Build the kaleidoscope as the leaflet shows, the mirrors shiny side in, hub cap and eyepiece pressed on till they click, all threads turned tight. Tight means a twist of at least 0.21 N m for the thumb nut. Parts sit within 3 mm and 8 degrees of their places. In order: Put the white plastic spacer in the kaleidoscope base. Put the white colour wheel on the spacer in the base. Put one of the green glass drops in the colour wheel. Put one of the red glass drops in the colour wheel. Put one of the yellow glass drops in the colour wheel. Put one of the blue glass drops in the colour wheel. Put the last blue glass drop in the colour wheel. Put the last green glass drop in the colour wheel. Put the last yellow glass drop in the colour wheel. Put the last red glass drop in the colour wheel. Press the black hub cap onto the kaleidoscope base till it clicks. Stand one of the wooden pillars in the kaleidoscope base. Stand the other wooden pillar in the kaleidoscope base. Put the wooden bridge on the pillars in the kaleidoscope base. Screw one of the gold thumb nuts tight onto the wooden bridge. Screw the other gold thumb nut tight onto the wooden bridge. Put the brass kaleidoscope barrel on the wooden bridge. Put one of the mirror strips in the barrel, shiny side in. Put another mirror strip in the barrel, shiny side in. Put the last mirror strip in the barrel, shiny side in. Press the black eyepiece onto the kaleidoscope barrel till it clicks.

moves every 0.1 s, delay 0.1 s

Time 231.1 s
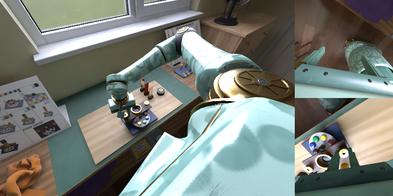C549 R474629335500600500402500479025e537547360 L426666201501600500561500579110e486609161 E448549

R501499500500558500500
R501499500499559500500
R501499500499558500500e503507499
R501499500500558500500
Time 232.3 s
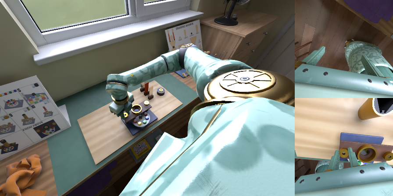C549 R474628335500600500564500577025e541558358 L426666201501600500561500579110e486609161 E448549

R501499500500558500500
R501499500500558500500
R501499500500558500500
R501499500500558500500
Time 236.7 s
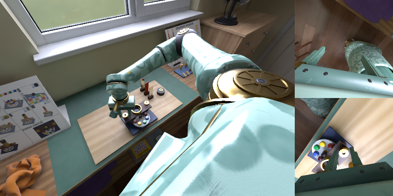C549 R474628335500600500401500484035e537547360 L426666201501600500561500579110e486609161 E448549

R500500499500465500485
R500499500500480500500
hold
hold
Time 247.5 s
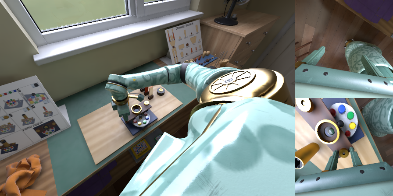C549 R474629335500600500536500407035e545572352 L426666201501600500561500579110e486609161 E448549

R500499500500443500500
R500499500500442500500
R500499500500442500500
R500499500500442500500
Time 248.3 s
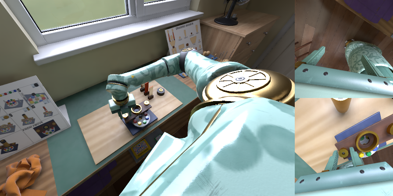C549 R474629335500600500588500548035e542562357 L426666201501600500561500579110e486609161 E448549

R500499500501443500500e495486504
R500499500500442500500
R500499500500441500500
R500500500500442500500
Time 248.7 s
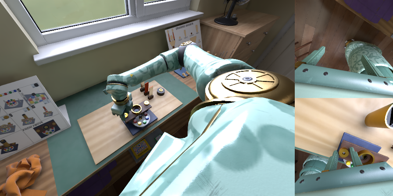C549 R474629335500600500510500600035e540555359 L426666201501600500561500579110e486609161 E448549

R500500499500442500500
R500499499500443500500
R500499500500443500500
R500499500500442500500
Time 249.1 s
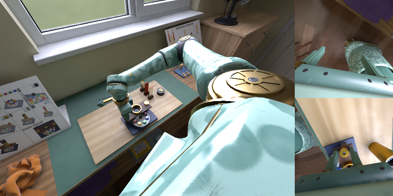C549 R474629335500600500439500579035e539552359 L426666201501600500561500579110e486609161 E448549

R500500500500442500500
R500500500500442500500
R500499500500442500500
R500499500500443500500
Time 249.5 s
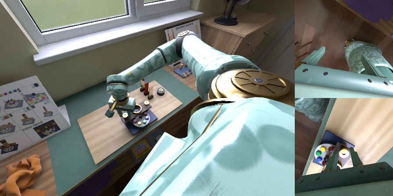C549 R474629335500600500400500494035e537547360 L426666201501600500561500579110e486609161 E448549

R500499500500453500500e494488501
R500499500500466500480
R500499500501481500500
R501500499
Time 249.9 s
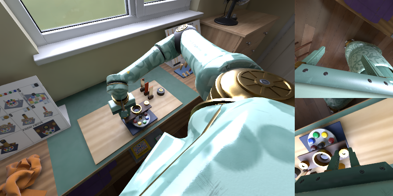C549 R474629335500600500416500446027e535544360 L426666201501600500561500579110e486609161 E448549

R501500499500499500500
R501500499500502500500
R501500499500515500500
R501500499499531500500
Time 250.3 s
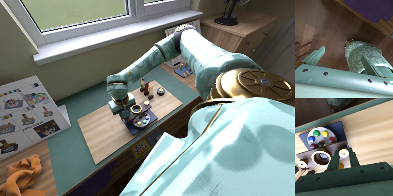C549 R474629335500600501413500451027e535544360 L426666201501600500561500579110e486609161 E448549

R501500499499546500500
R501500499499555500500
R501500499499559500500
R501500499499560500500
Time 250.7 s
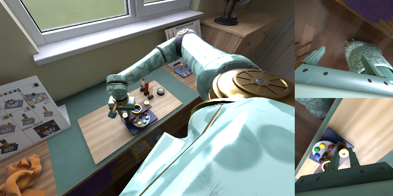C549 R474629335500600500401500512027e537547360 L426666201501600500561500579110e486609161 E448549

R501500499499562500500
R501500499500562500500
R501500499500561500500
R501500499499561500500
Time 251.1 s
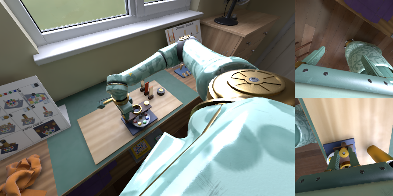C549 R474629335500600500456500590027e539553359 L426666201501600500561500579110e486609161 E448549

R501500499499561500500
R501500499499561500500
R501500500499561500500
R501500500499560500500e503508497
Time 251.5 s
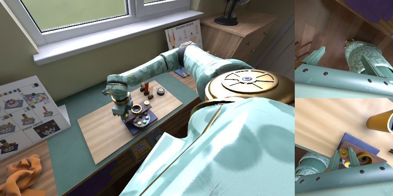C549 R474629335500600500533500595027e541557358 L426666201501600500561500579110e486609161 E448549

R501500500499560500500
R501500500500561500500
R501500500500561500500
R501500500500559500500
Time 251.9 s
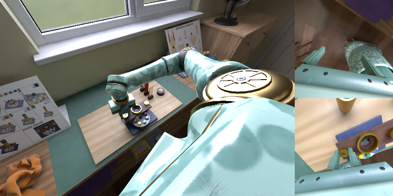C549 R474629335500600500594500534027e542561357 L426666201501600500561500579110e486609161 E448549

R501500500499551500500
R501500500499543500500
R501500500500534500500
R501500500500528500500
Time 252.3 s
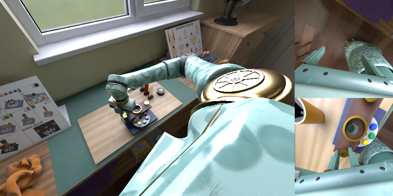C549 R474630335500600500591500459027e543567355 L426666201501600500561500579110e486609161 E448549

R501500500500524500500
R501500500500520500500
R501500500500517500500
R501500500500515500500
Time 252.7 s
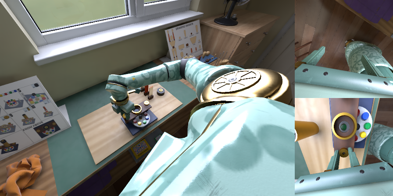C549 R474630335500600500574500433027e544569354 L426666201501600500561500579110e486609161 E448549

R501500500500514500500
R501500500500514500500
R501500500500514500500
R501500500500514500500
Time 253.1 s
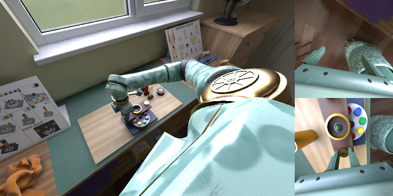C549 R474630335500600500561500420027e544570353 L426666201501600500561500579110e486609161 E448549

R501500500500511500500
R500500499500507500500
R500500499500505500500
R500500499500505500500
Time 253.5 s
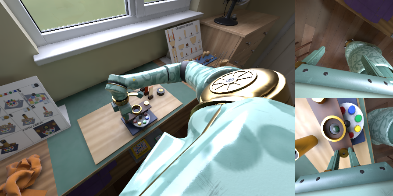C549 R474630335500600500549500413027e544571353 L426666201501600500561500579110e486609161 E448549

R500500500500505500500
R501500500500506500500
R501500500500509500500
R500500499500512500500
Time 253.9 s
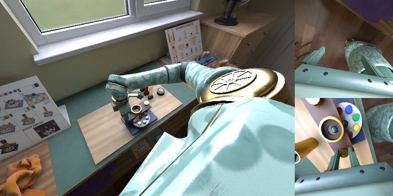C549 R474630335500600500540500408027e545572353 L426666201501600500561500579110e486609161 E448549

R500500499500514500500
R500500500500514500500
R500500500499509500500
hold
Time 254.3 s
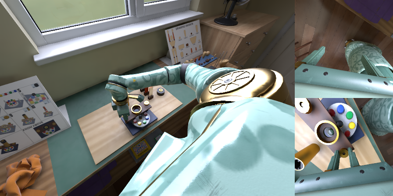C549 R474630335500600500523500403026e545573352 L426666201501600500561500579110e486609161 E448549

hold
R500500500500506500500
R500500500500513500500
R500500500500517500500
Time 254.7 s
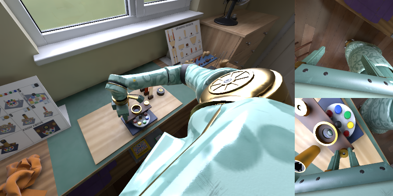C549 R474630335500600500514500401025e545574351 L426666201501600500561500579110e486609161 E448549

R500500500500517500500
R500500500500511500500
R500500500500505500500
hold
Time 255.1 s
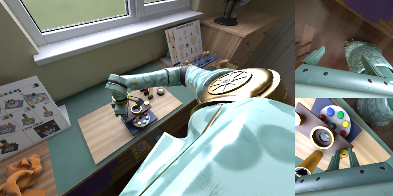C549 R474630335500600500500500400025e545575351 L426666201501600500561500579110e486609161 E448549

hold
R500500500500502500511
hold
hold
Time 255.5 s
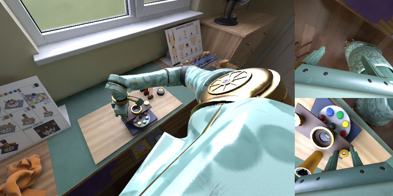C549 R474630335500600500498500400036e545575351 L426666201501600500561500579110e486609161 E448549

hold
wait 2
R501496499
R501490500500499500503
R500480505500497500500
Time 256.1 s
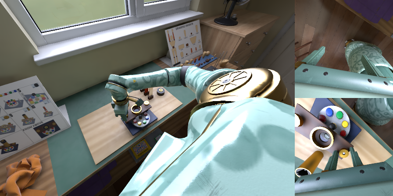C549 R474629335500600500498500400036e545575351 L426666201501600500561500579110e486609161 E448549

R498473512500493500513
R495475524500484500500
R493484537500477500508
R491493546500472500500
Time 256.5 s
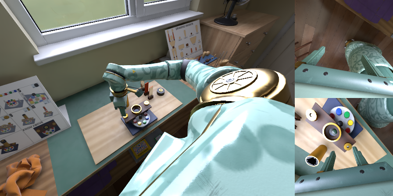C549 R473620341500600500510500401052e544569354 L426666201501600500561500579110e486609161 E448549

R491497549500470500500
R492499545501472500500
R493500538501476500500
R495503525501484500500
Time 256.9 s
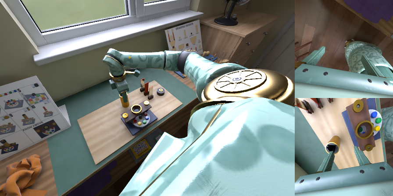C549 R469618362500600499553499415060e541562357 L426666201501600500561500579110e486609161 E448549

R497505513501492500500
R499504504501497501500
hold
hold
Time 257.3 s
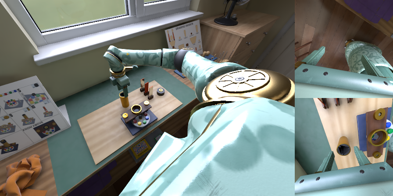C549 R468619367500600500563500422060e540562357 L426666201501600500561500579110e486609161 E448549

R500500500
hold
R500502500
R500504499
R500509500
